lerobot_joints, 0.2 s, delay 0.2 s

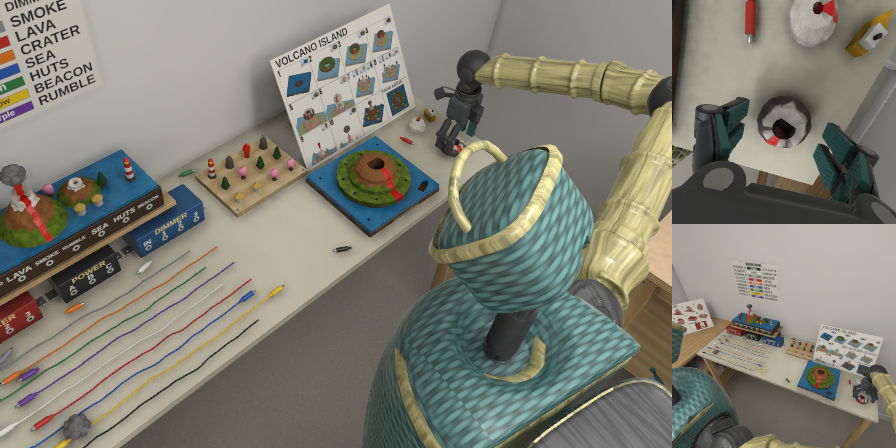R joints 128 64 34 94 106 69 3, 722 -568 40, 0 0 -100, 27 -96 0, 92. Torso joints 578. Base. Camera -184 469 1204, 52 -39 -76, -53 -85 6
{"j1.pos": 128.5, "j2.pos": 63.8, "j3.pos": 33.6, "j4.pos": 93.6, "j5.pos": 105.6, "j6.pos": 68.7, "j7.pos": 3.4, "grip.pos": 82, "t1.pos": 578.1, "forward.pos": 0.0, "left.pos": 0.0, "turn_left.pos": 0.0}

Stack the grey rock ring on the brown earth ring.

{"j1.pos": 127.1, "j2.pos": 63.6, "j3.pos": 33.4, "j4.pos": 93.5, "j5.pos": 105.3, "j6.pos": 67.1, "j7.pos": 3.5, "grip.pos": 82, "t1.pos": 578.1, "forward.pos": 0.0, "left.pos": 0.0, "turn_left.pos": 0.0}
